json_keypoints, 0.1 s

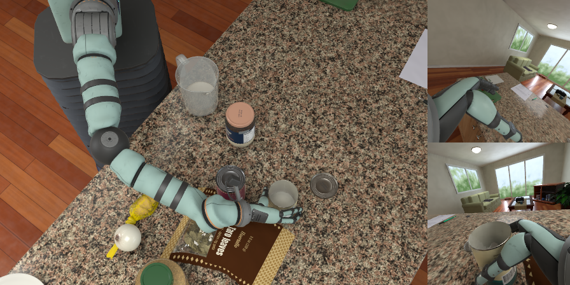R 437 -681 68, 60 57 -56, 70 -72 2, 81, tips 13 -11 103, 17 89 104, 3 89 105. L 367 80 408, 31 -83 -46, -91 -40 10, 81, tips 13 10 103, 18 -89 104, 3 -89 105. Camera 268 -1093 1205, 2 47 -88, 99 -15 -6
{"right": {"points": [365.3, -749.8, 135.9, 402.0, -645.3, 67.6, 472.2, -717.3, 69.2], "thumb": [12.7, -11.0, 103.1], "index": [17.3, 89.3, 104.1], "middle": [2.9, 89.3, 105.4]}, "left": {"points": [329.7, 180.0, 462.7, 321.2, 60.3, 412.5, 413.0, 100.2, 402.7], "thumb": [12.7, 10.3, 103.3], "index": [17.8, -89.0, 104.3], "middle": [3.4, -89.4, 105.3]}}

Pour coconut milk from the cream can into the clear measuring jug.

{"right": {"points": [360.5, -754.0, 141.8, 397.2, -649.6, 73.4, 467.4, -721.6, 75.0], "thumb": [12.3, -11.7, 103.2], "index": [17.2, 89.3, 104.2], "middle": [3.0, 90.2, 105.4]}, "left": {"points": [329.4, 180.1, 462.7, 321.0, 60.4, 412.6, 412.9, 100.3, 402.8]}}
